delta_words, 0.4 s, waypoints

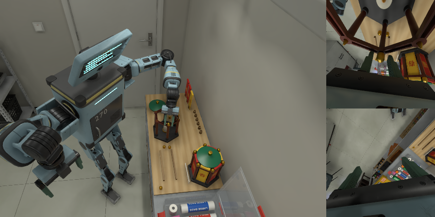R -297 680 317, 0 100 0, 55 0 83, 110. L 85 1068 894, -7 87 -50, 99 0 -15, 38. Base. Camera 1273, 3 72 70, 100 -4 0

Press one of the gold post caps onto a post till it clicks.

R right 1 tipaway 0 L up 19 near 1 tipaway 0 B500500500
